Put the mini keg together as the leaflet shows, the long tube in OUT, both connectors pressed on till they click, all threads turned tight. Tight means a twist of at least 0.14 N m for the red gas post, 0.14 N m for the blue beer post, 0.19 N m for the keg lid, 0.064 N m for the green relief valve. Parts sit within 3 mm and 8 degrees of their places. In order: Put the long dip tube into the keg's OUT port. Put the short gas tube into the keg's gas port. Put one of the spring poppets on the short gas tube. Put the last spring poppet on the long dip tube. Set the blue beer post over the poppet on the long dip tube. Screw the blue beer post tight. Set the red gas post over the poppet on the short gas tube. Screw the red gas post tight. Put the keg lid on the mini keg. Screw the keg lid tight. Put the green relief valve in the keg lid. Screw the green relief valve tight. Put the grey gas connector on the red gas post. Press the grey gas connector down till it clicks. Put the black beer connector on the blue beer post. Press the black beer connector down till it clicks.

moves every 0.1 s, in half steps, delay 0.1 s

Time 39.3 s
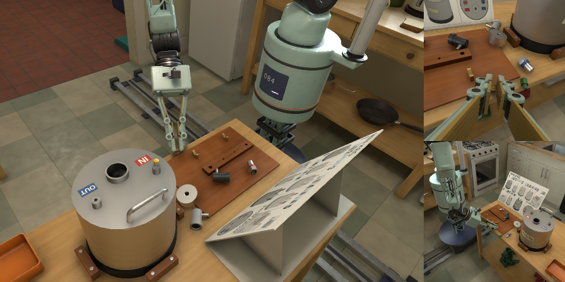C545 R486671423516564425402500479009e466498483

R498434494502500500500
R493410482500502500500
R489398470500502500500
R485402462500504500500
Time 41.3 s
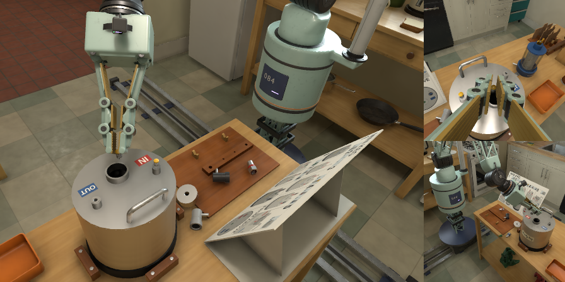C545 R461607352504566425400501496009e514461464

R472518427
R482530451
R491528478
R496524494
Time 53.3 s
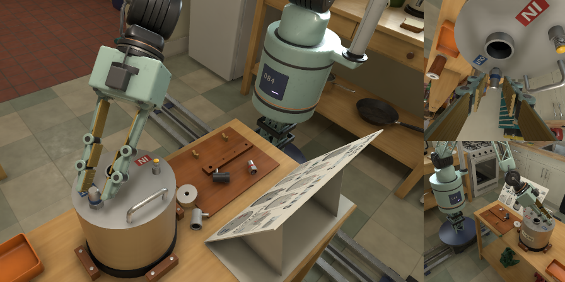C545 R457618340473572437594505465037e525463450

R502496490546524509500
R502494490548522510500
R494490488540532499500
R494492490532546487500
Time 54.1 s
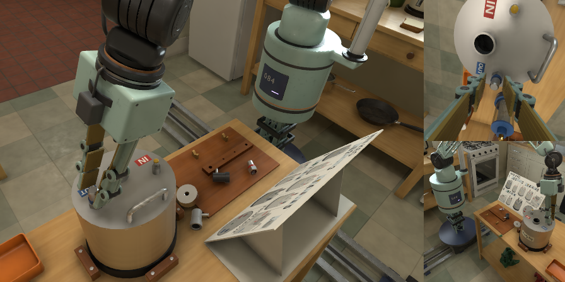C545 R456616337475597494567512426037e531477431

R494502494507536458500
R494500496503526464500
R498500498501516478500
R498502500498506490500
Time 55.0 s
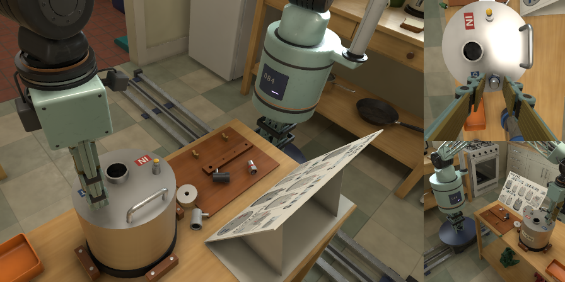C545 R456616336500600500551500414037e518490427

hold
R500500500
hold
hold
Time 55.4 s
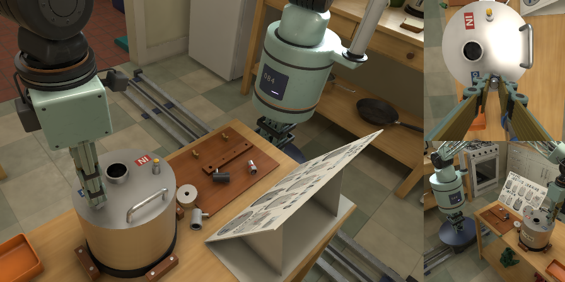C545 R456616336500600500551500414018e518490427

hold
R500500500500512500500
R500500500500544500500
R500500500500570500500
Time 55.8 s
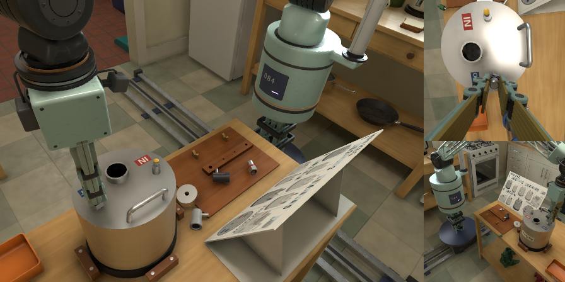C545 R456616336500600500538500408018e518490427

R498500500500580500500
R498500498500580500500
R498500498500582500500
R500500498500582500500
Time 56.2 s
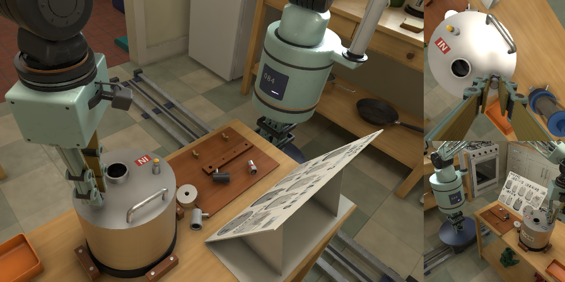C545 R456616336500600500479500402018e518491426

R498500500500582500500
R498500500500584500500
R498500500500584500500
R498500500500582500500
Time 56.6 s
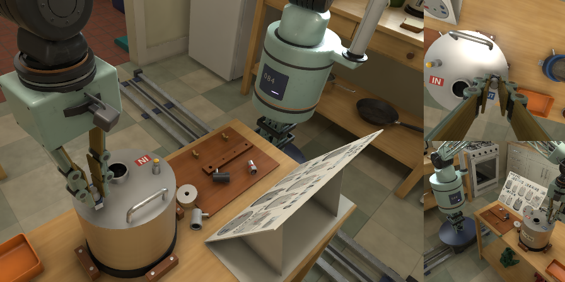C545 R455616335500600500426500433018e518491426

R498500500500582500500
R498500500500582500500
R498500500500582500500
R498500500500584500500
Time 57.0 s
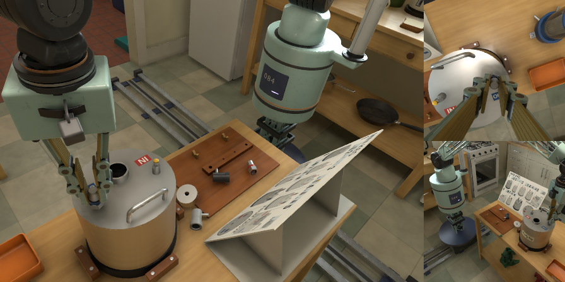C545 R455616335500600500401500489018e518491426

R498500500500584500500
R498500502500582500500
R498500502500582500500
R498500502500582500500
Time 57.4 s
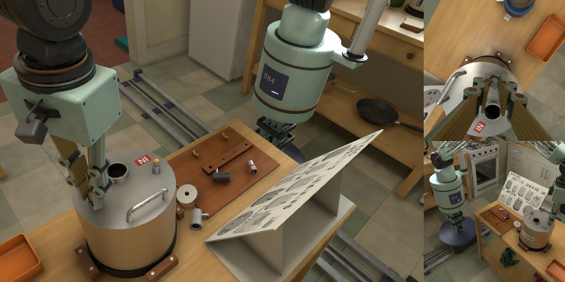C545 R455616335500600500413500549018e518491426

R498500502500582500500
R500500502500582500500
R500500502500582500500
R500500502500584500500
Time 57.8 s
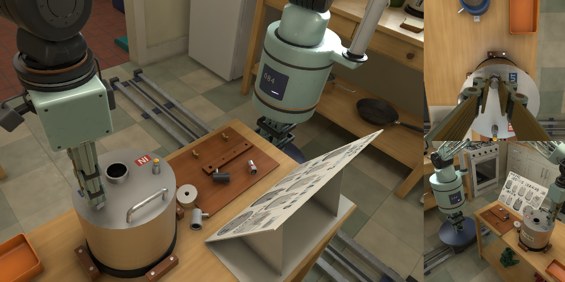C545 R455616335500600500457500590018e518491427

R500500502500584500500
R500500502500582500500
R500500502500582500500
R500500502500582500500
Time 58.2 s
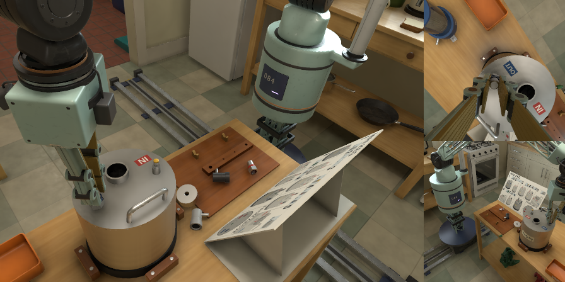C545 R455616336500600500511500599018e518491427

R500500502500582500500
R500500502500582500500
R500500502500582500500
R500500500500582500500
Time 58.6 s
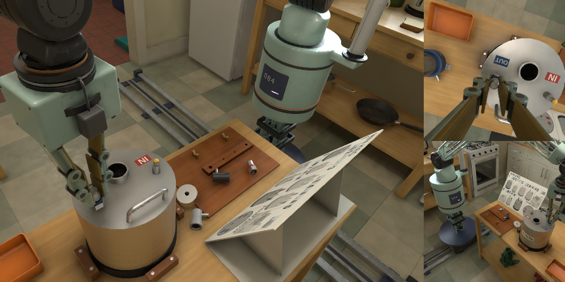C545 R455616336500600500572500570018e518490427

R500500500500584500500
R500500500500584500500
R500500500500582500500
R500500500500582500500
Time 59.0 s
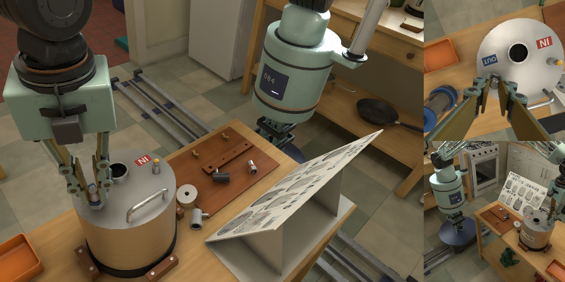C545 R455616336500600500599500514018e518491427

R500500500500582500500
R500500500500580500500
R500500500500554500500
R500500500500522500500
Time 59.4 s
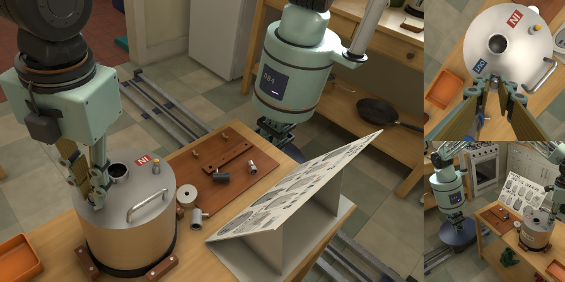C545 R455617336500600500592500461018e518490427

hold
hold
R500500500500500500511
hold
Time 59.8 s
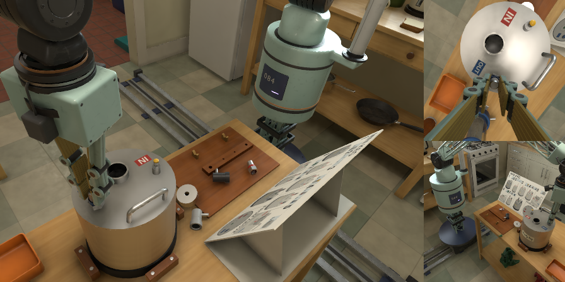C545 R455617336500600500591500460018e518491427

hold
hold
R500500500500486500500
R500500500500456500500
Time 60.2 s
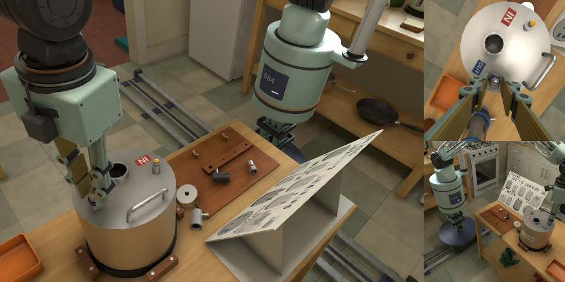C545 R455617336500600500593500463029e518491427

R500500500500430500500
R500500500500418500500
R500500500500416500500
R500500500500416500500
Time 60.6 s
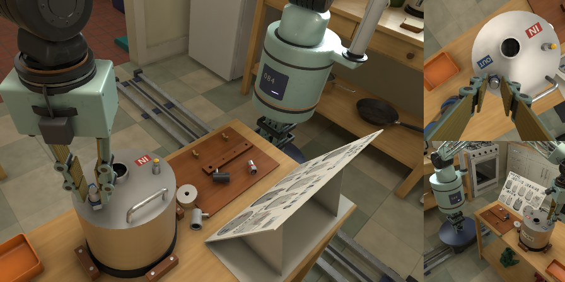C545 R455617336500600500598500519029e518491427

R500500500500418500500
R500500500500418500500
R500500498500418500500
R500500498500418500500
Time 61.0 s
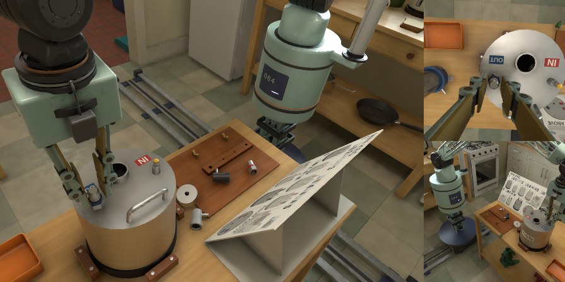C545 R455617336500600500569500573029e518490427

R500500500500418500500
R500500500500418500500
R500500500500418500500
R500500500500418500500
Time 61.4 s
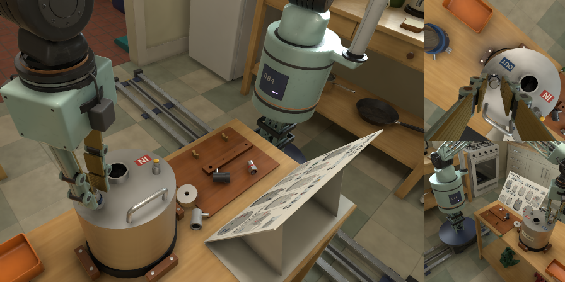C545 R455617336500600500514500599029e518490427

R500500500500418500500
R500500500500418500500
R500500500500418500500
R500500500500418500500
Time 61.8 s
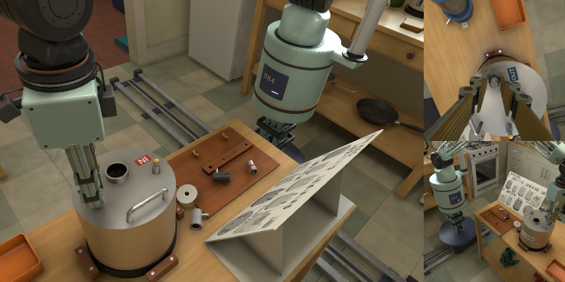C545 R455617336500600500461500592029e518490427

R500500500500418500500
R498500500500418500500
R500500500500418500500
R500500500500418500500
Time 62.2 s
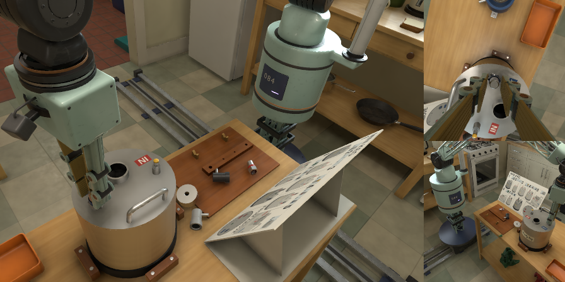C545 R455617336500600500411500545029e518490427

R500500500500418500500
R500500500500418500500
R500500500500418500500
R500500500500418500500
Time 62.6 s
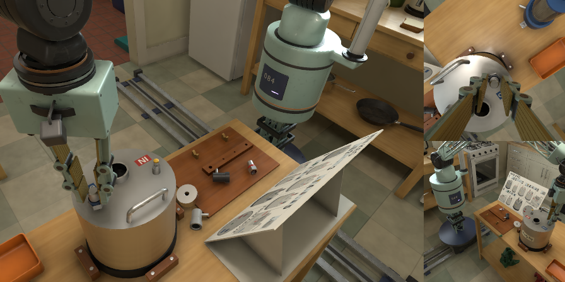C545 R455617336500600500401500485029e518491427

R500500500500418500500
R500500500500418500500
R500500500500418500500
R500500500500418500500
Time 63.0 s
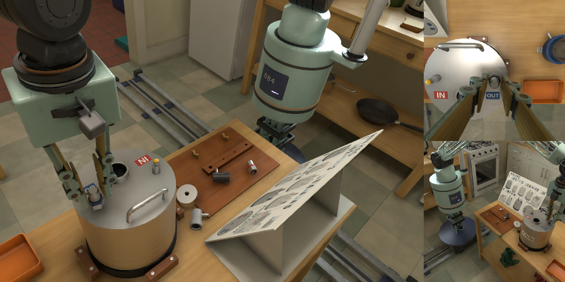C545 R455617336500600500428500431029e518491426

R500500500500418500500
R500500498500418500500
R500500500500420500500
R500500500500448500500
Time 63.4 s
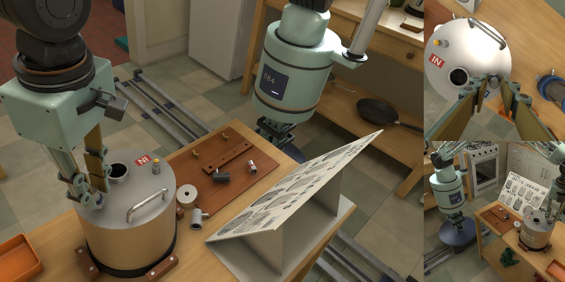C545 R455617335500600500481500402029e518491426

hold
hold
hold
R500500500500500500471
hold
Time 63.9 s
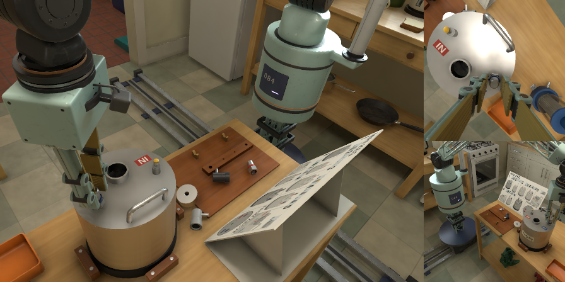C545 R455617335500600500489500401029e518491426

hold
hold
hold
hold
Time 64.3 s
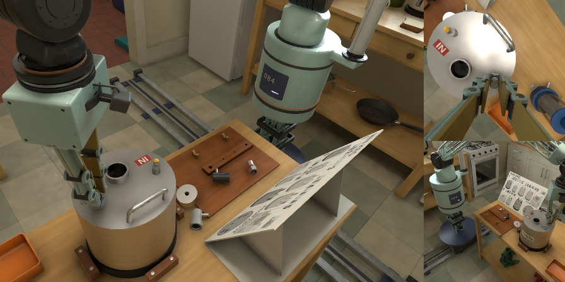C545 R455617336500600500489500401018e518491426

R500500500500504500500
R500500500500532500500
R500500500500564500500
R500500500500578500500
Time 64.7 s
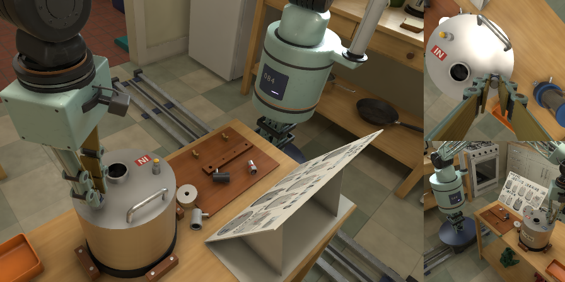C545 R455617336500600500466500406018e518491426

R500500500500582502500
R500500500500582502500
R500500500500582500500
R500500500500582500500
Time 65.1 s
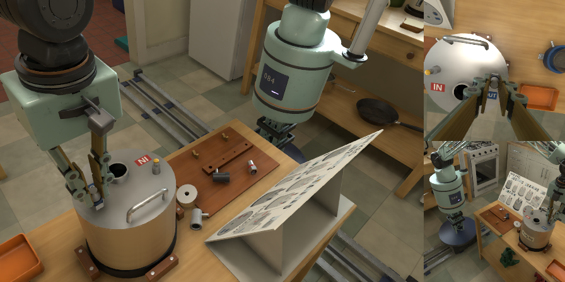C545 R455617336500600500418500443018e518491426

R500500498500582500500
R500500498500582500500
R500500500498582500500
R500500500498582500500
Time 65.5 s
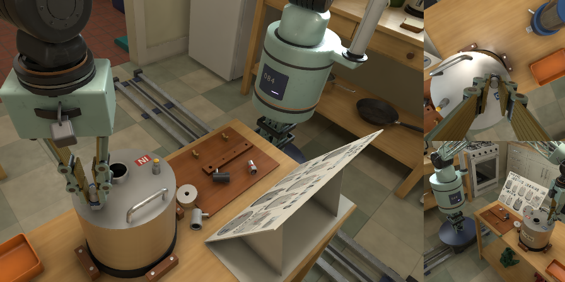C545 R455617336500600500400500501018e518491426

R498500500500582500500
R498500498500582500500
R500500498500582500500
R500500498500582500500
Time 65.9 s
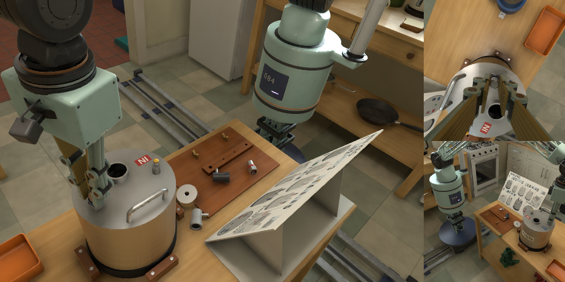C545 R455617336500600500419500559018e518491426

R498500498500582500500
R498500500500582500500
R498500500500584502500
R498500500500584502500
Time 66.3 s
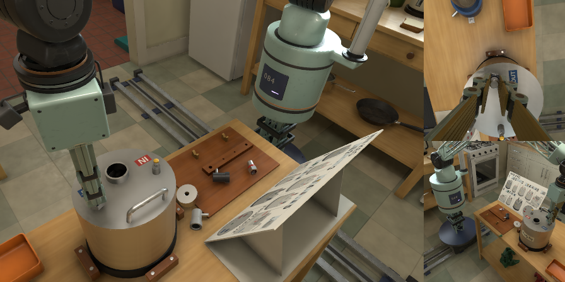C545 R455617336500600500461500592018e518491426

R498500500500582500500
R498500500500582500500
R498500500500582500500
R498500500500582500500
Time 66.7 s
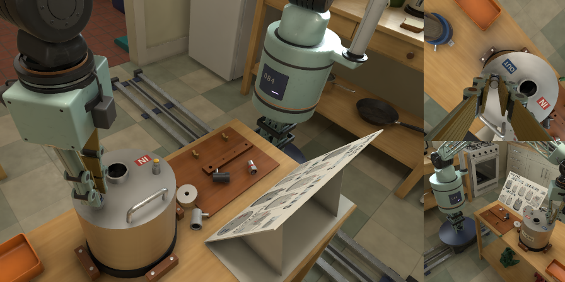C545 R455617336500600500522500598018e518491426

R498500500500582500500
R498500500500582502500
R498500500500582502500
R498500500500582500500
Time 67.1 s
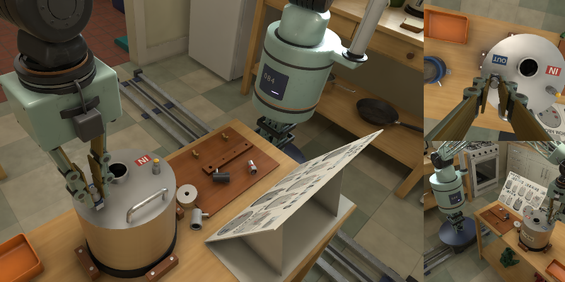C545 R455617336500600500579500561018e518491426

R498500500500584500500
R498500500500582500500
R500500500500582500500
R500500500500582500500
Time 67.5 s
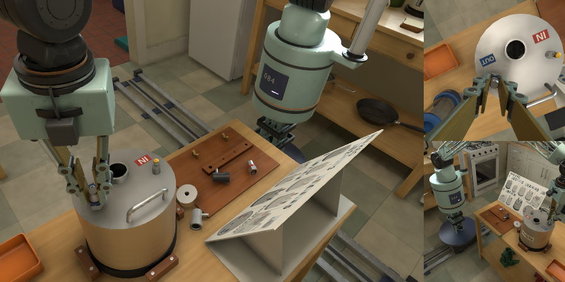C545 R455617335500600500599500511018e518491426

R500500500500582500500
R498500500500564500500
R500500500500532500500
hold
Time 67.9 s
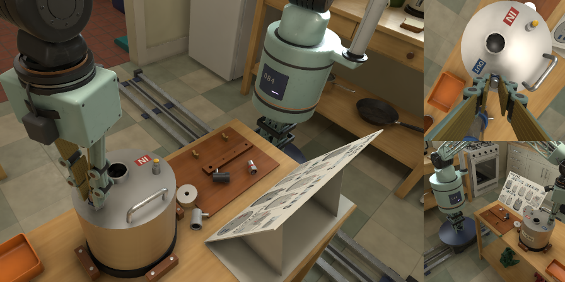C545 R455617335500600500592500460018e518491426

R500500500
hold
R500500500500500500511
hold
hold
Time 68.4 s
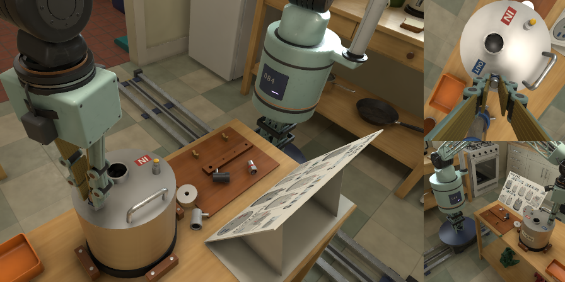C545 R455617336500600500591500459018e518491426

hold
hold
hold
R500500500500480500500
R500500500500448500500
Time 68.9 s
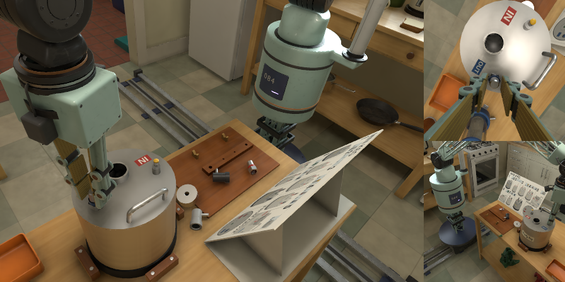C545 R455617335500600500592500461029e518491426

R500500500500426500500
R500500500500418500500
R500500500500418500500
R500500500500418500500
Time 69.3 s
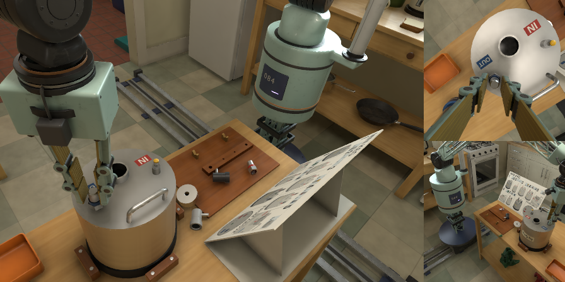C545 R455617335500600500600500507029e518491426

R500500500500416500500
R500500500500418500500
R500500500500418500500
R500500500500418500500
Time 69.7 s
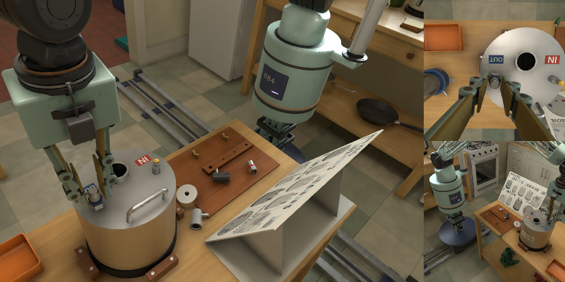C545 R455617335500600500572500569029e518491426

R500500500500418500500
R500500500500418500500
R500500500500418500500
R500500500500418500500
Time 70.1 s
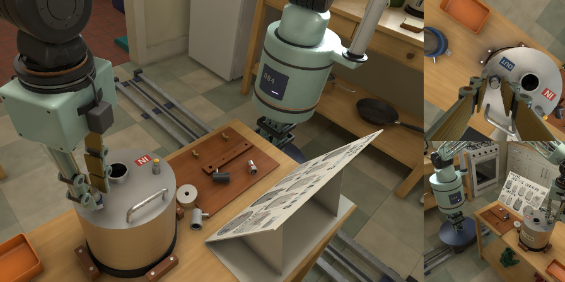C545 R455617335500600500518500598029e518491426

R500500500500418500500
R500500500500418500500
R500500500500418500500
R500500500500418500500
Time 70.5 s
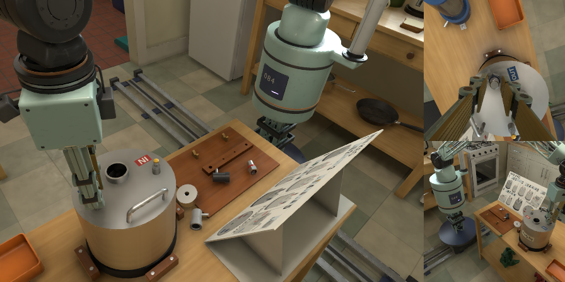C545 R455617335500600500458500591029e518491426

R500500500500418500500
R500500500500418500500
R500500500500418500500
R500500500500418500500
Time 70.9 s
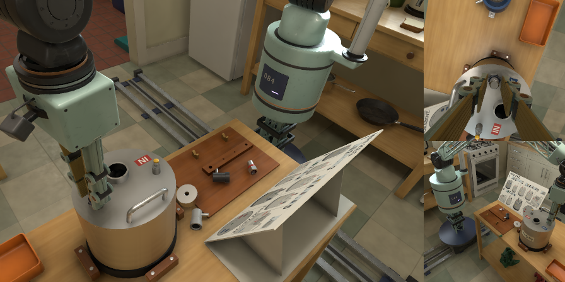C545 R455617336500600500413500549029e518491426

R500500500500418500500
R500500500500418500500
R500500500500418500500
R500500500500418500500
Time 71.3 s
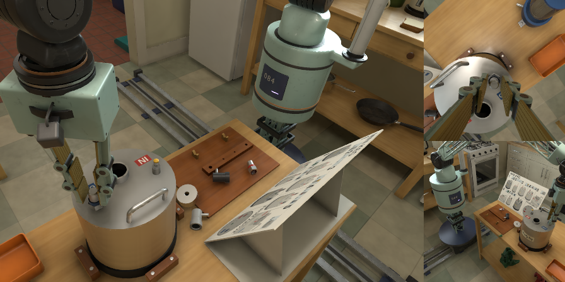C545 R455617336500600500401500490029e518491426

R500500500500418500500
R500500500500418500500
R500500500500418500500
R500500500500418500500
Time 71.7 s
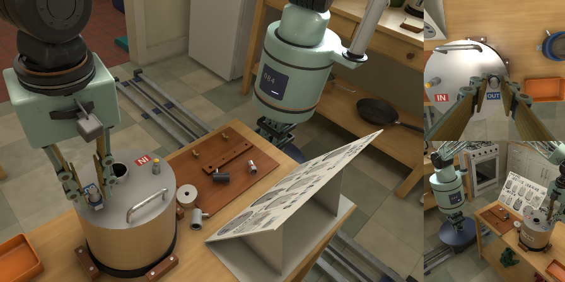C545 R455617335500600500425500434029e518491426

R500500500500418500500
R500500500500418500500
R500500500500426500500
R500500500500456500500
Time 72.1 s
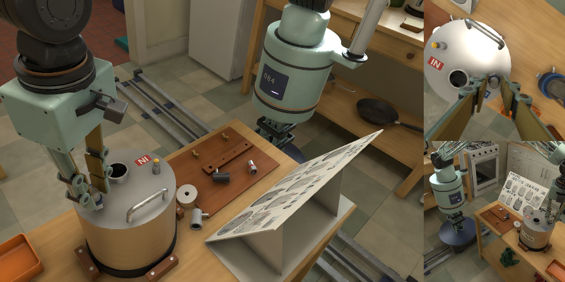C545 R455617335500600500477500403029e518491426

hold
R500500500500498500500
hold
hold
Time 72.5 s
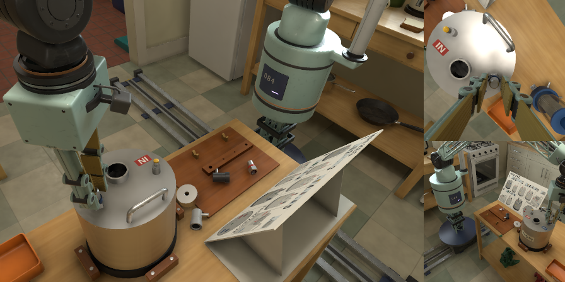C545 R455617335500600500490500400029e518491426

R500500500500502500471
hold
hold
hold
